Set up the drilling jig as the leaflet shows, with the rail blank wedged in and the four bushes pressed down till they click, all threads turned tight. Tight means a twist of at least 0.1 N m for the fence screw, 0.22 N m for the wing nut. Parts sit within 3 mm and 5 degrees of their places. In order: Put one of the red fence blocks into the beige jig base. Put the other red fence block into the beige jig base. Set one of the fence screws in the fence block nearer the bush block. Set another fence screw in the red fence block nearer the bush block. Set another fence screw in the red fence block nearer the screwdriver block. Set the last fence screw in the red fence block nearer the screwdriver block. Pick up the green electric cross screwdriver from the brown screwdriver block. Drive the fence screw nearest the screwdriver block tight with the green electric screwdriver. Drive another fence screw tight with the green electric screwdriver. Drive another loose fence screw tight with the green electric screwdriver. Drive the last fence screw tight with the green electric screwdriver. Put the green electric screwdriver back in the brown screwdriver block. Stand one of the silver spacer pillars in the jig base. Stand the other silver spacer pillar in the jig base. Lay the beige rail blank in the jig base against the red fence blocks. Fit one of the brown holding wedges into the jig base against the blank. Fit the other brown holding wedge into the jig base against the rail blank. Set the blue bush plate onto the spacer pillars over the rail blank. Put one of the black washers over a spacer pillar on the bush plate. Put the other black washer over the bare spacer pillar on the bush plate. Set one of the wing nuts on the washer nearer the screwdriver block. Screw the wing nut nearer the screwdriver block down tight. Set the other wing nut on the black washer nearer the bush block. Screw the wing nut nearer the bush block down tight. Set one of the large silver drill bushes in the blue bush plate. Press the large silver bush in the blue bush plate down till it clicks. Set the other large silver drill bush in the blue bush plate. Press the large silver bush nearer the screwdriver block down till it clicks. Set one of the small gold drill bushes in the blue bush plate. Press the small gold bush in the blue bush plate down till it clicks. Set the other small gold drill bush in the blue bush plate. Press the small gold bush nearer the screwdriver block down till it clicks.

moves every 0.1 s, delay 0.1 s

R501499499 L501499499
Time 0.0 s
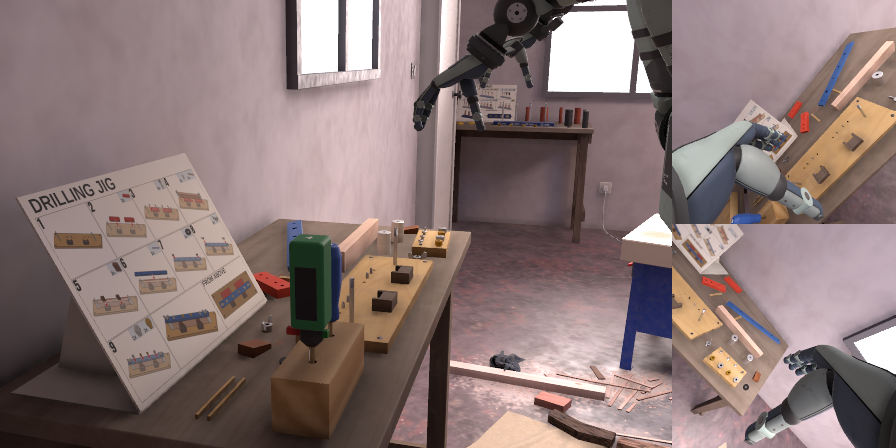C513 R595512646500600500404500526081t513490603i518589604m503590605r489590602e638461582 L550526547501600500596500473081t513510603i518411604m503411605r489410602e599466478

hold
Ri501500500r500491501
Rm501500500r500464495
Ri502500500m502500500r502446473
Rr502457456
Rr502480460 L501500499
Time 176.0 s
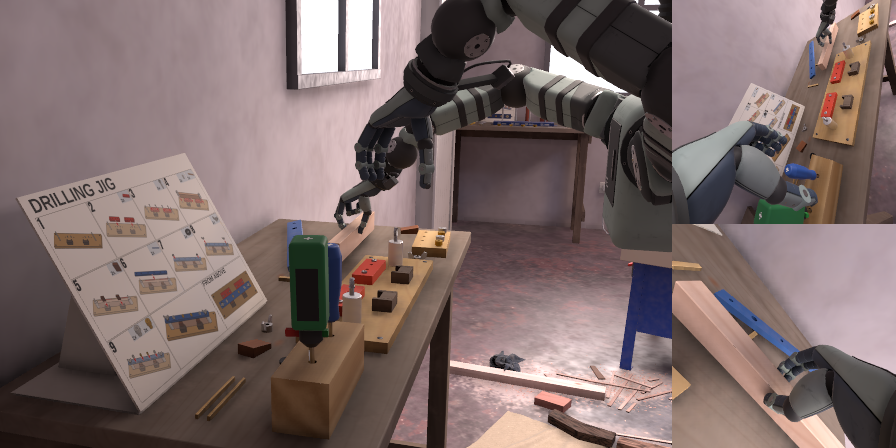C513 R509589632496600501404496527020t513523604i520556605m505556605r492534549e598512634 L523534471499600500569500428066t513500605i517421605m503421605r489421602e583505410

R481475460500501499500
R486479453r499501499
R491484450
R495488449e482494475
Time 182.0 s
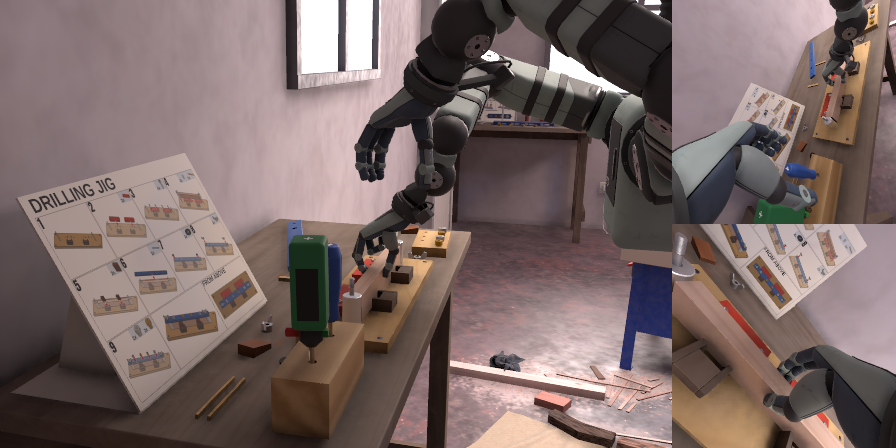C513 R519591554498600500404498527021t513522604i520556605m505556605r491536546e572506594 L523534470499600500569501428066t513500605i517421605m503421605r489421602e583504410

hold
Rt500500499i500501500m500501500
R501500501i500502500m500501500
Rt500498500i500504500m500504500
Rt500494500i500507500m500507500r500499503
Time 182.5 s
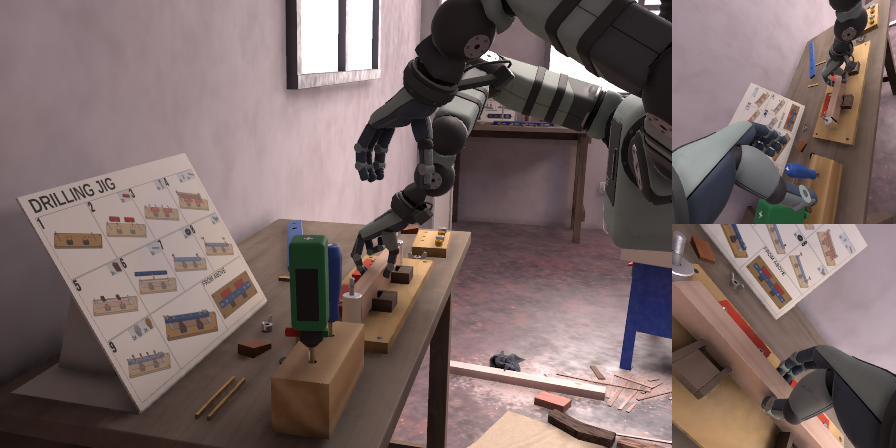C513 R519591554498600500404499527025t513519604i520557605m505557605r491536546e572506594 L523534470499600500569501428066t513500605i517421605m503421605r489421602e583504410

Rt500494500r500499504
Rt500496500r501499504
Rt500499500r501499505
Rt500501500r500499505
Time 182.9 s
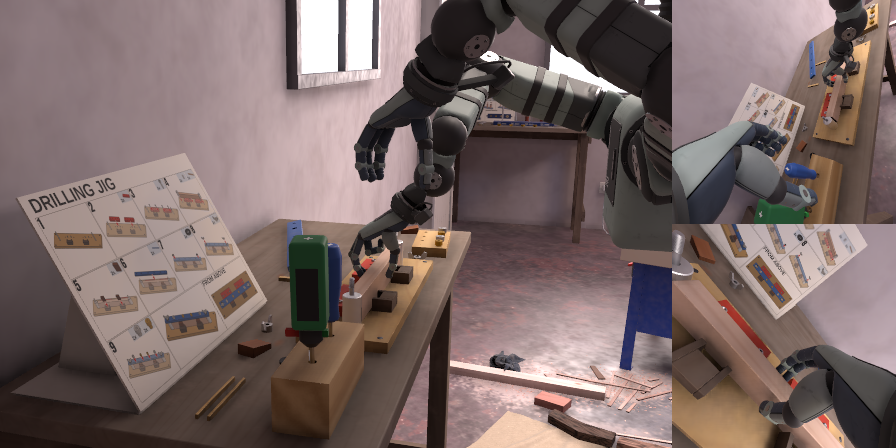C513 R519591554498600500404499527038t512513604i520564605m505564605r491535551e572506594 L523534471499600500569501428066t513500605i517421605m503421605r489421602e583504410

R501497501
R501491501r500500502
R501485501
R502484501
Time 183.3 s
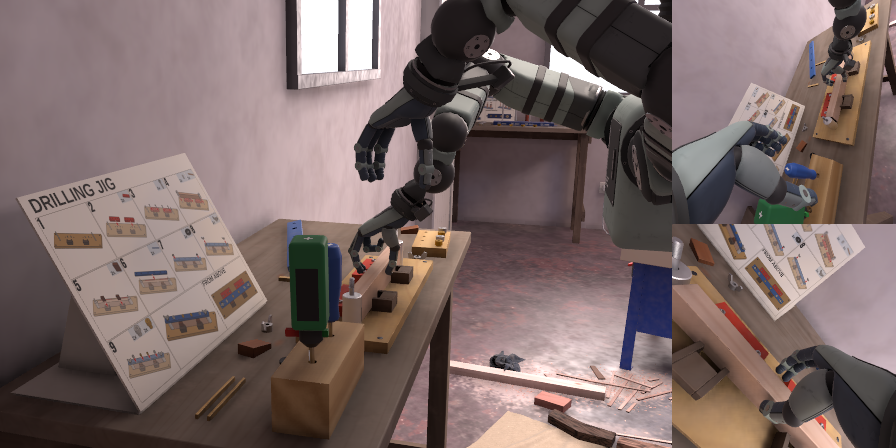C513 R519589554498600500404499527037t513514604i520564605m505564605r491534555e573505594 L523534471499600500569501428066t513500605i517421605m503421605r489421602e583505410

R502487500
R501492500
hold
hold
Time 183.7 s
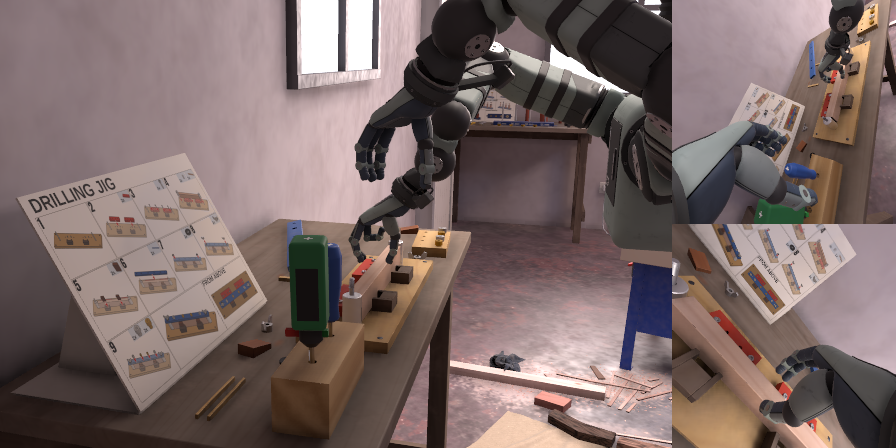C513 R519584554498600500404498527037t513514604i520564605m505564605r492534555e574502595 L523534470499600500569501428066t513500605i517421605m503421605r489421602e583505410

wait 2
Ri499501501
Rt500496501i499505501m500495498
Rt500488502i497514502m499483488
Rt500480500i495520499m500474471
Rt500480498i495519497m500480464
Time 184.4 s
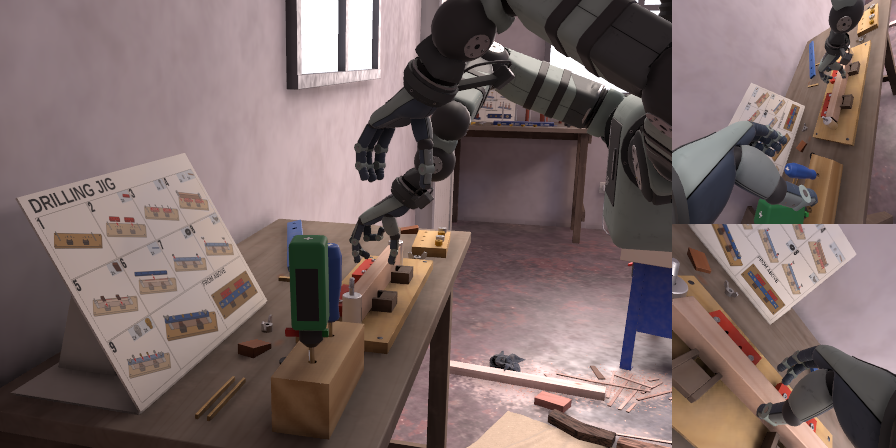C513 R519584554498600500404499527044t512507606i519574607m504552597r492534555e574502595 L523534470499600500569501428066t513500605i517421605m503421605r489421602e583504410

Ri495511497m501490472
Rm501498489
Rm500499495
Rm500500497
